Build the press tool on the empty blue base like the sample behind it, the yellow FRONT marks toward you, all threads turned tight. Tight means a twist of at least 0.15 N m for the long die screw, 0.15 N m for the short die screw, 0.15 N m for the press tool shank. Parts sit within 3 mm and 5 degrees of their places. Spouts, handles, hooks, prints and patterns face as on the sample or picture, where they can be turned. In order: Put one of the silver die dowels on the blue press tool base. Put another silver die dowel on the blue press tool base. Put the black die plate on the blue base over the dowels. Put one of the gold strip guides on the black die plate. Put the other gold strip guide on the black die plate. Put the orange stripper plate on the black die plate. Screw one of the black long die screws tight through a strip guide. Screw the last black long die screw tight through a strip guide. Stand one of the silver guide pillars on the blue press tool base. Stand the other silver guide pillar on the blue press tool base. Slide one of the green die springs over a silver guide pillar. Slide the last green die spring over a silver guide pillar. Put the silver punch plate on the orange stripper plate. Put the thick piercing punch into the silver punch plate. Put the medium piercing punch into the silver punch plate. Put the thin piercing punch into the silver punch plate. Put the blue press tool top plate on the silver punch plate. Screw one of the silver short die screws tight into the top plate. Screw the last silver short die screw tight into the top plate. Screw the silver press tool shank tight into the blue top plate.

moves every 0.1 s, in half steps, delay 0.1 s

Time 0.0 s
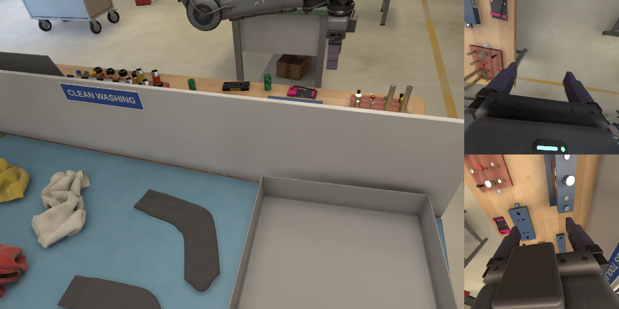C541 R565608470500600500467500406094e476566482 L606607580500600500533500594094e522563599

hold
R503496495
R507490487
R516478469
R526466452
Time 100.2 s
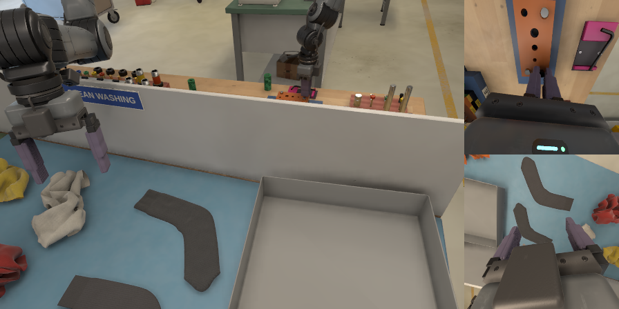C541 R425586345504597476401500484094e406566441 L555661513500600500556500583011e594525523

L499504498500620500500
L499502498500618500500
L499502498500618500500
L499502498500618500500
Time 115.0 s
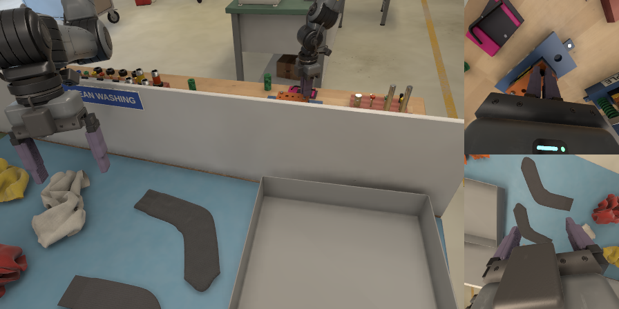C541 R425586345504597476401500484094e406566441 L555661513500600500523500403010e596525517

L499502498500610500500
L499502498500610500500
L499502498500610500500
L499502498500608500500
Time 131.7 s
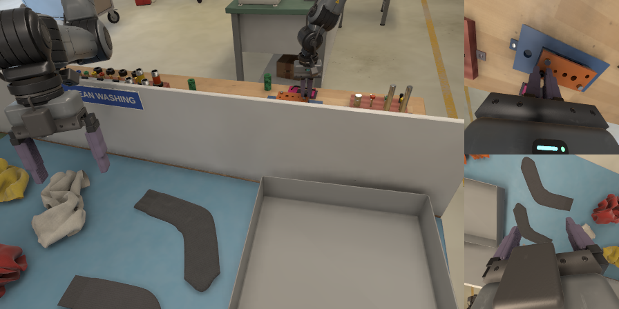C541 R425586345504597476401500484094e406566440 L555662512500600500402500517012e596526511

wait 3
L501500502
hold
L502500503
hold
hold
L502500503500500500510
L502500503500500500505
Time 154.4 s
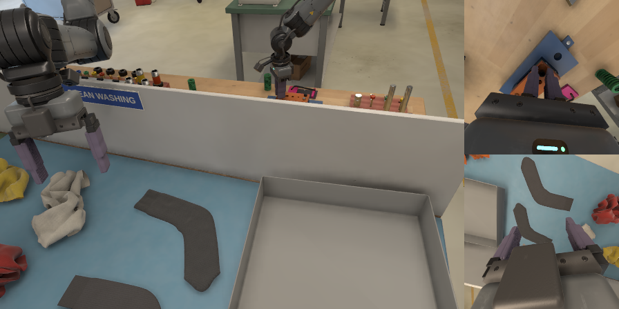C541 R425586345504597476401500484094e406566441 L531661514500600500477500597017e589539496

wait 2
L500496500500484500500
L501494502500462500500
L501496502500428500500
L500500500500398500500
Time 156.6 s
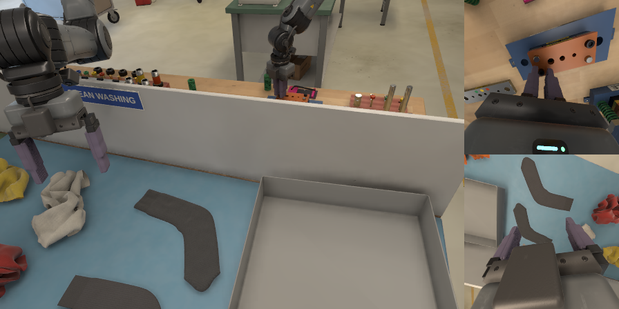C541 R425586345504597476401500484094e406566441 L532660514500600500576500435017e589536520

L498500501500384500500
L500502500500382500500
L500502500499382498500e493500521
L500502500499388498484
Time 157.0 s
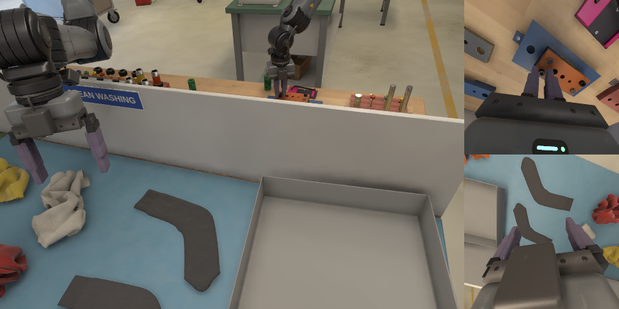C541 R425586345504597476401500484094e406566441 L532661514500600500598500519017e588535526

L500502500500416500500
L500502500500448500500
L500502500500476500500
hold
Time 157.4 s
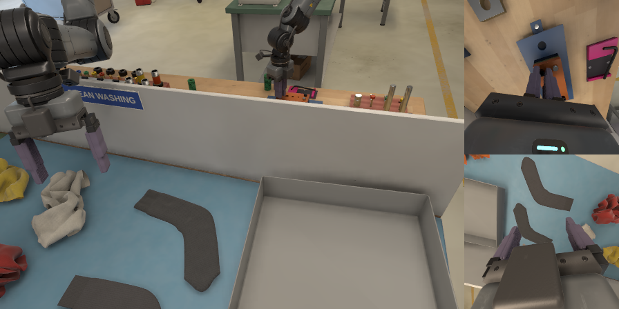C541 R425586345504597476401500484094e406566441 L532661514500600500574499568011e586536530

hold
L500502500500516500500
L500502500500538500500
L500502500500572500500
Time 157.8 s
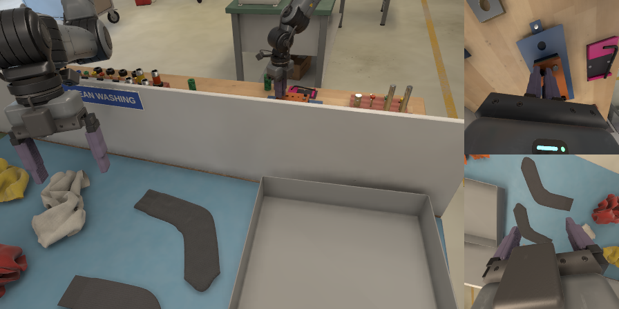C541 R425586345504597476401500484094e406566441 L532661514500600500578500562010e586536530

L500502500500604500500
L500502500501618502500
L500502500501620502500e509502470
L500502500500620500500
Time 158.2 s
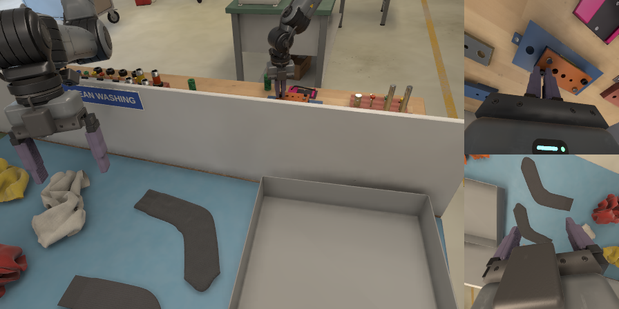C541 R425586345504597476401500484094e406566441 L531661514500600500600500491010e588536526

L500502500500620500500
L500502500500620500500
L500502500500620500500
L500502500500620500500
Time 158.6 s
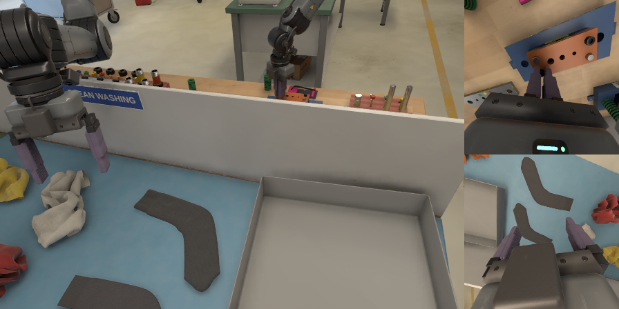C541 R425586345504597476401500484094e406566441 L531661514500600500555500416010e589536520

L500502500500620500500e505504471
L500502500500620500500
L502502499500620500500
L502502499500620500500
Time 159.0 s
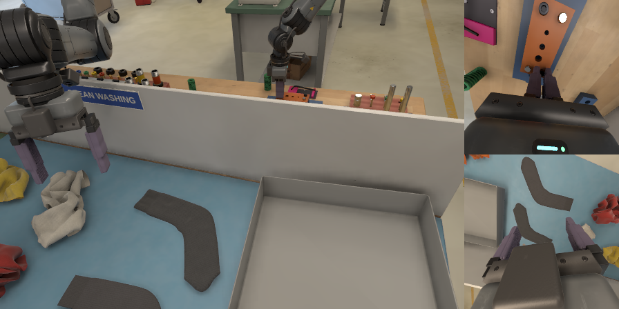C541 R425586345504597476401500484094e406566441 L531661514500600500468500405010e590537515

L502502499500618500500
L502502499500618500500
L502502499502620499500
L502502499502620499500e500504464
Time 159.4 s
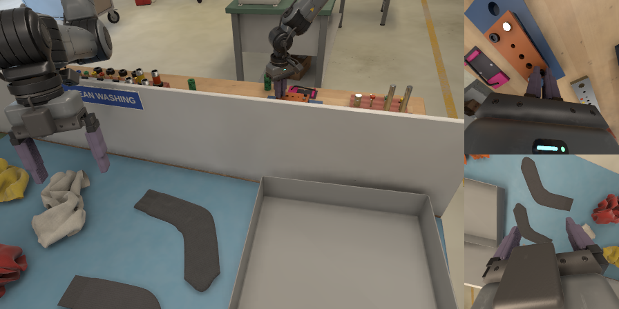C541 R425586345504597476401500484094e406566441 L531661514500600500406500465010e590538510

L502502499500620500500
L500502497500618500500
L499502498500618500500
L499502498500618500500
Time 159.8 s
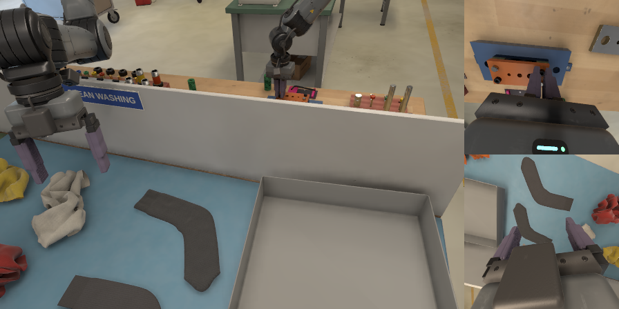C541 R425586345504597476401500484094e406566441 L531661514500600500415500552010e590538503

L499502498500612500510
L499502498500586500506
L499502498500552500500
L499502498500524500500
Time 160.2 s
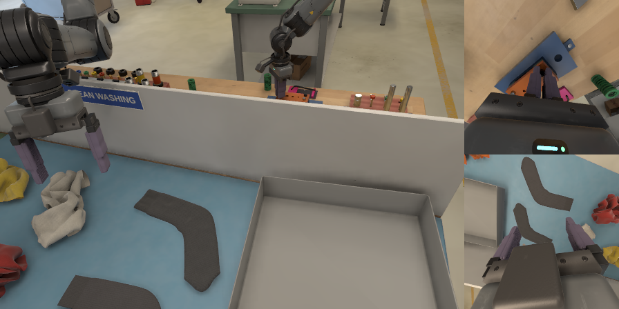C541 R425586345504597476401500484094e406566441 L532661514500600500471500596010e589539497

hold
L500500503
hold
hold
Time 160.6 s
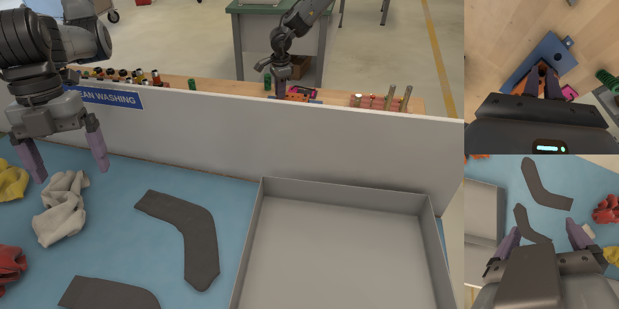C541 R425586345504597476401500484094e406566441 L531661514500600500477500597016e589539496

hold
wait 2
L500496500500484500500
L500494500500462500500
L500496500500430500500
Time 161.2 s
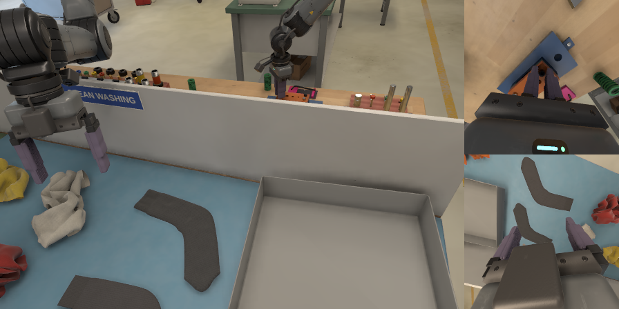C541 R425586345504597476401500484094e406566441 L531661514500600500468500595016e589539497

L500498500500398500500e504496525
L500500500500386500500
L500500500500384500500
L500500500500382500500
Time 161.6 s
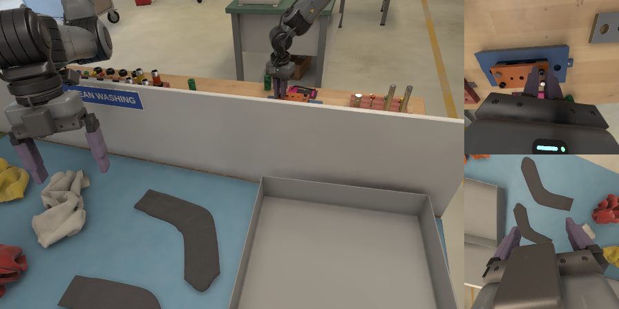C541 R425586345504597476401500484094e406566441 L531660514500600500412500547016e590538502

L500500500500382500500
L500500500500382500500
L500500500500382500500
L500500500499382498500
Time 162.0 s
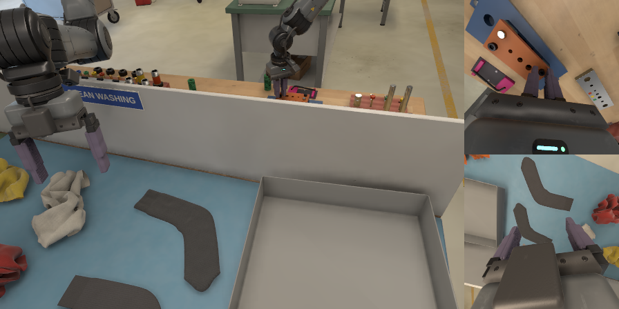C541 R425586345504597476401500484094e406566441 L531660514500600500408500460016e591537509

L500500500499382498500e498500517
L500500500500382500500
L500500497500382500500
L501500502500382500500
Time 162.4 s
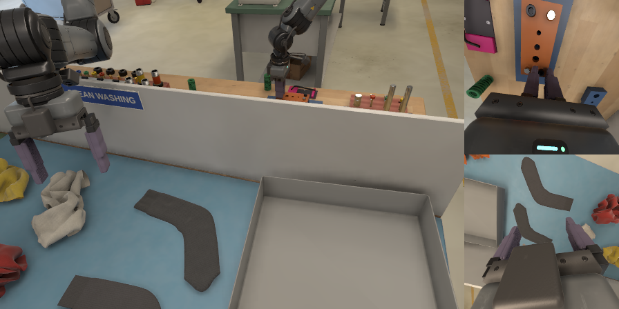C541 R425586345504597476401500484094e406566441 L532660514500600500474500403016e590537514

L498500501500382500500
L500500500499382498500
L500500500499382498500
L500500500500382500500
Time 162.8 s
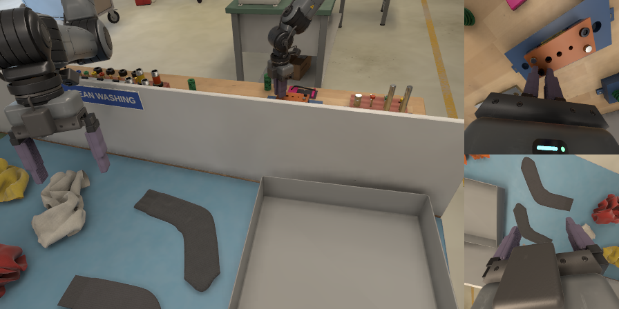C541 R425586345504597476401500484094e406566441 L531660514500600500560500420016e589536519

L500500500500384500500e497498515
L500500500500384500500
L500500500500382500500
L500502500500382500500
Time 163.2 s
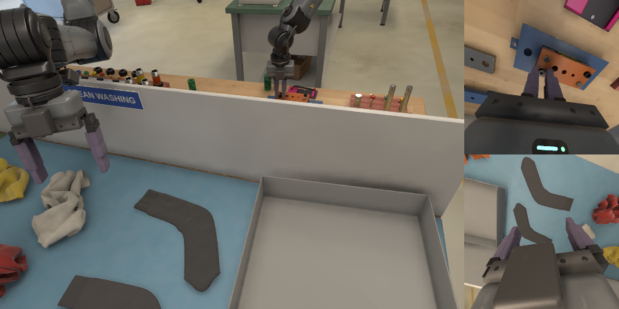C541 R425586345504597476401500484094e406566441 L532660514500600500600500496016e588536524

L500502500499388498500
L500504500499416498500
L498506501500448500484
L500504500500474500500
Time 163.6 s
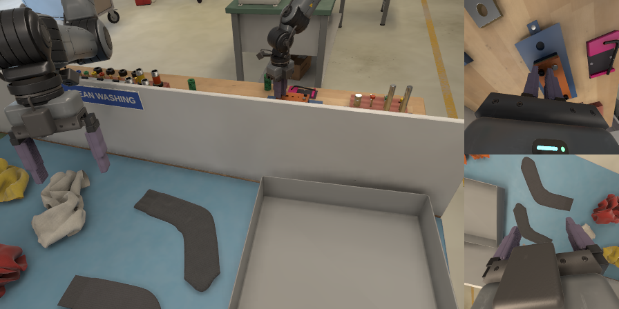C541 R425586345504597476401500484094e406566441 L532661514500600500578499563016e587536529

hold
hold
hold
hold
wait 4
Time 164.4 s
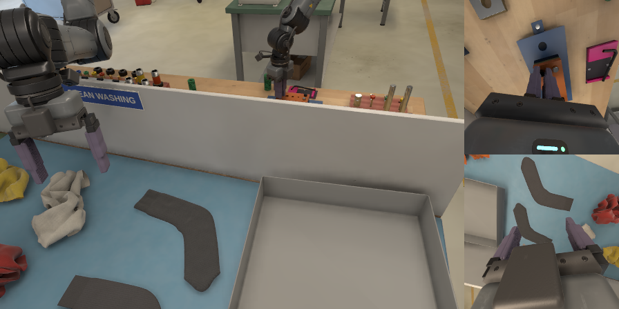C541 R425586345504597476401500484094e406566441 L531661514500600500573500568011e586536530

L503500500500516500500
L503500500500538500500e508500484
L503500500500570500500
L503500500500598500500
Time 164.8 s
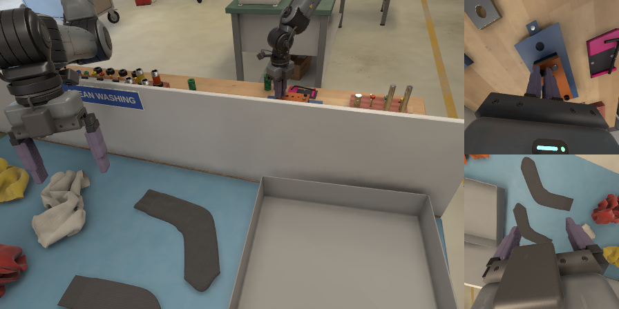C541 R425586345504597476401500484094e406566441 L531661514500600500585500552011e587536528

L503500500500610500500
L503500500501612502500
L503500500501612502500
L503500500500612500500
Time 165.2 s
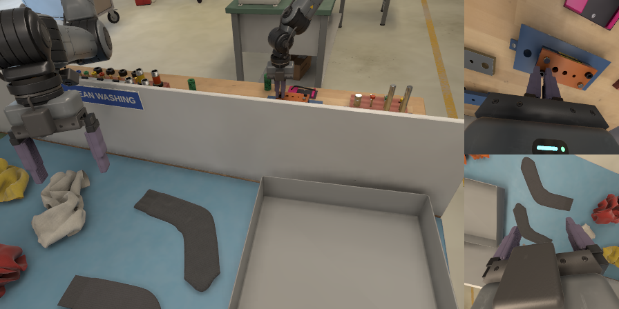C541 R425586345504597476401500484094e406566440 L531661514500600500596500472011e588536524

L503500500500612500500e505502473
L503500500500612500500
L503500500500612500500
L503500500500612500500
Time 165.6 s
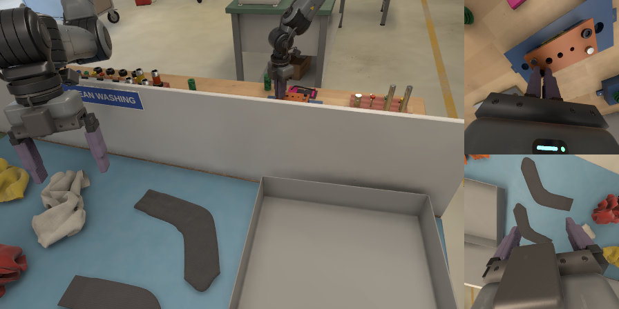C541 R425586345504597476401500484094e406566441 L531661514500600500542500409011e589537519

L503500500500612500500
L503500500500612500500
L503500500500612500500e503504472
L503500500500612500500
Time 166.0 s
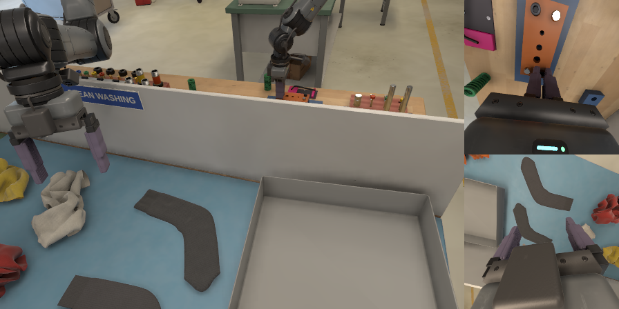C541 R425586345504597476401500484094e406566441 L531661514500600500459500409011e590537514

L503500500500612500500
L503500500500612500500
L503500500500612500500
L503500500500612500500
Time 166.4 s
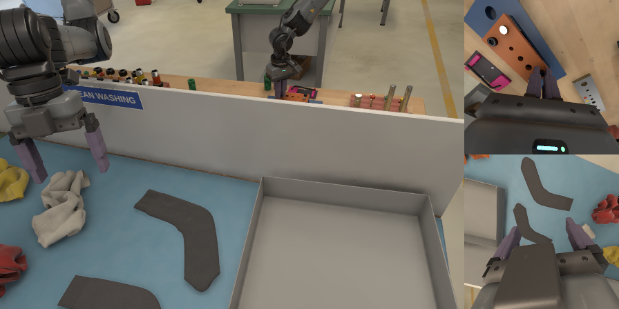C541 R425586345504597476401500484094e406566440 L531661514500600500404500471011e590538509

L503500500500612500500e498504468
L503500500500612500500
L503500500500612500500
L503500500500608500510
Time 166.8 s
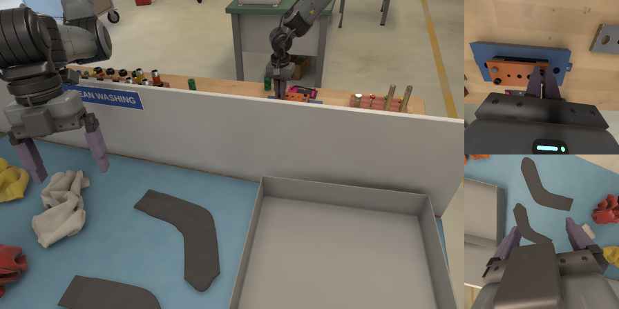C541 R425586345504597476401500484094e406566441 L531662514500600500415500553011e590539503

L503500500500582500506
L503500500500550500500
L503500500500524500500
hold
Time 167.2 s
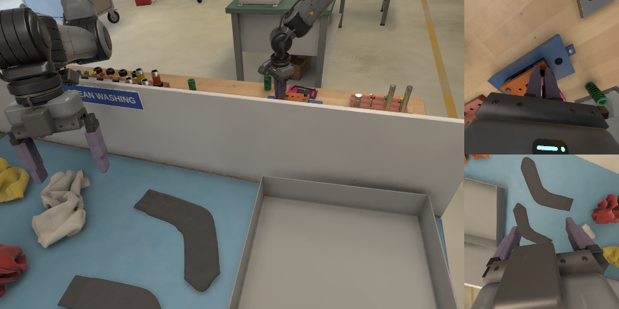C541 R425586345504597476401500484094e406566441 L532662514500600500454500589013e589539498

hold
hold
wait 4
L497500500
hold
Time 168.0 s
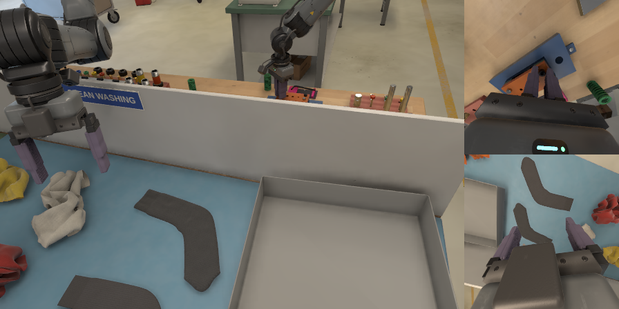C541 R425586345504597476401500484094e406566441 L532662514500600500455500589017e590539497

hold
hold
L500494500502484499500
L500492500502462499500
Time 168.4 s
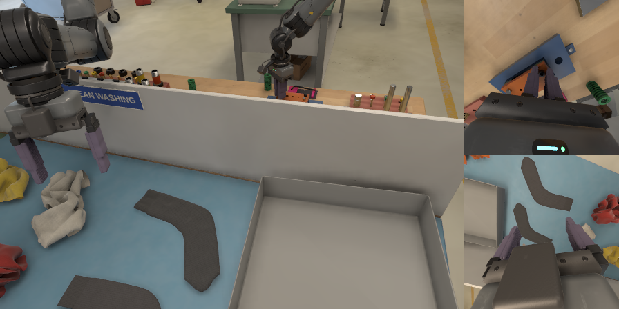C541 R425586345504597476401500484094e406566441 L531661514500600500453500588017e589539497

L500494500500428500500
L500498500498398501500e503496526
L501500502499386498500
L499500498499384498500
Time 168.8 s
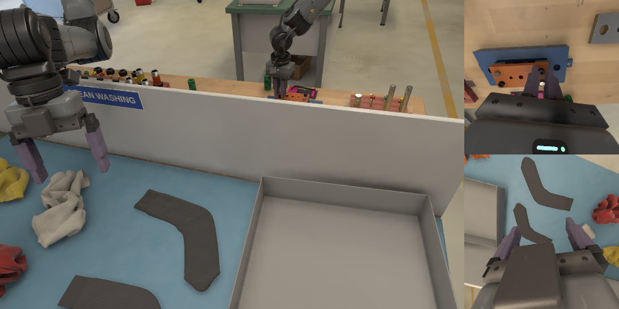C541 R425586345504597476401500484094e406566441 L532660514500600500411500546017e590538502

L499500498500382500500
L503500500500382500500
L503500500500382500500
L498500501500382500500
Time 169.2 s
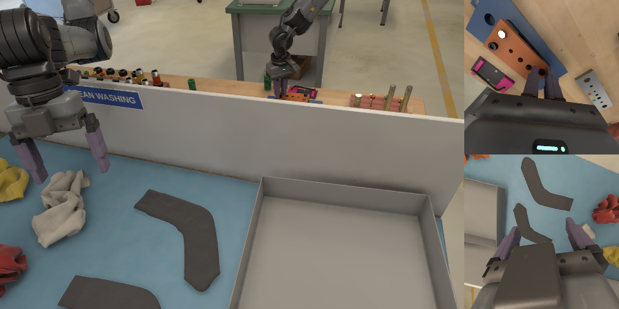C541 R425586345504597476401500484094e406566441 L532660514500600500409500459017e591537508

L497500500499384498500e498500520
L500500500499382498500
L499500498500382500500
L501500502500382500500
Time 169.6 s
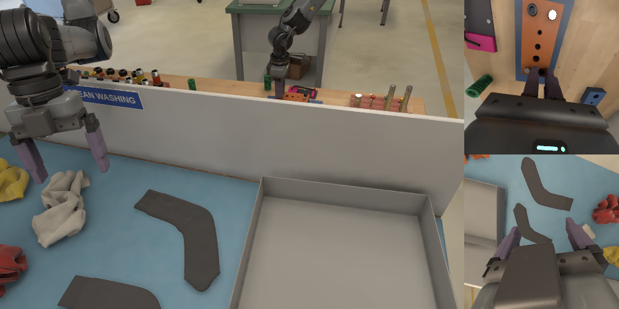C541 R425586345504597476401500484094e406566441 L531660514500600500475500403017e590537514

L500500500500382500500
L500500500499382498500
L500500500499382498500e497498515
L500500500500382500500
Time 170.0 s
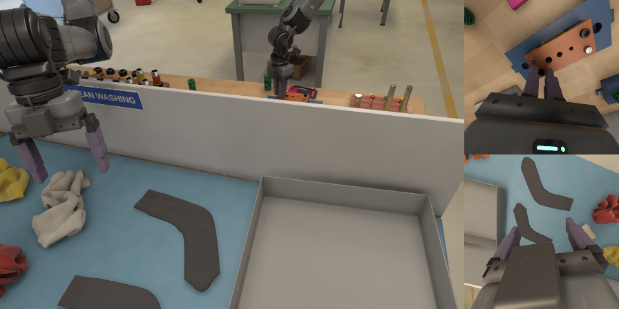C541 R425586345504597476401500484094e406566441 L531660514501600500561500420017e589536519

L500500497500382500500
L498500501500382500500
L498500501500382500500
L500500500499384498500
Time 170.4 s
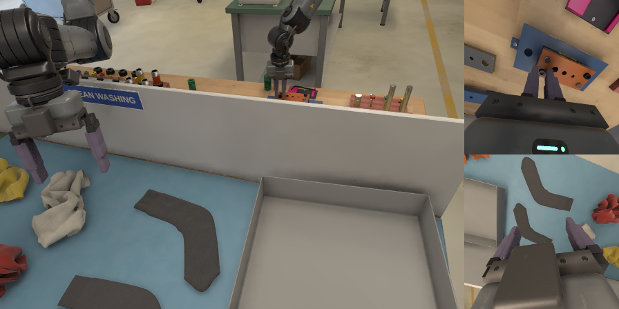C541 R425586345504597476401500484094e406566441 L531660514500600501600500498017e588536524

L500500500499382498500e493500521
L500502500500388500500
L502504499498416501500
L501506502500448500484
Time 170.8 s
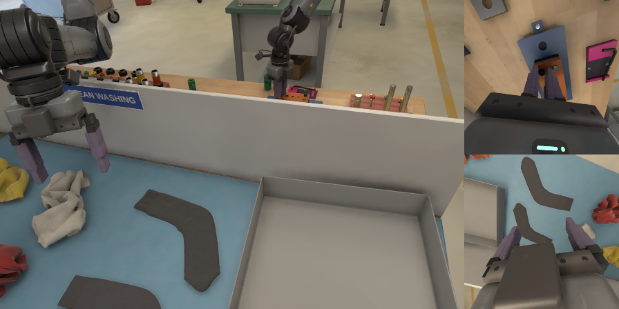C541 R425586345504597476401500484094e406566441 L531661514500600500568500573017e587536529

L500506500500476500500
L499502498
hold
L500500500500500500500
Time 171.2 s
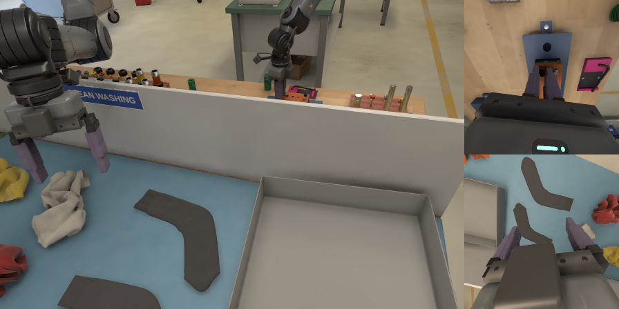C541 R425586345504597476401500484094e406566441 L531662514500600500555500584011e586536530

hold
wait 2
L500500500500516500500
L500500500500538500500
L500500500500568500500
